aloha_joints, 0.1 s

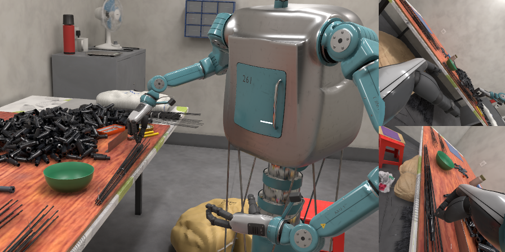R joints -50 41 39 112 76 -41 -33, 253 -497 60, 0 0 -100, 98 17 0, 0, tips 16 42 124, 17 49 125, 6 44 65. L joints 19 47 -67 80 2 48 126, 318 112 61, -28 -96 8, -94 29 17, 96, tips 15 12 123, 21 -106 124, 4 -106 125. Torso joints 280. Camera 1037 902 553, -57 -78 -26, -81 58 4
[0.338, 0.820, -1.178, 1.402, 0.041, 0.833, 2.193, 1.00, 0.015, 0.012, 0.123, 0.021, -0.106, 0.124, 0.004, -0.106, 0.125, -0.877, 0.720, 0.677, 1.948, 1.333, -0.711, -0.577, 0.00, 0.016, 0.042, 0.124, 0.017, 0.049, 0.125, 0.006, 0.044, 0.065, 0.280]

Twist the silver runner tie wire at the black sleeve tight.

[0.339, 0.817, -1.179, 1.398, 0.040, 0.835, 2.194, 1.00, 0.015, 0.012, 0.123, 0.021, -0.106, 0.124, 0.004, -0.106, 0.125, -0.822, 0.776, 0.676, 1.836, 1.590, -0.855, -0.992, 0.00, 0.016, 0.048, 0.122, 0.018, 0.041, 0.122, 0.006, 0.045, 0.063, 0.280]
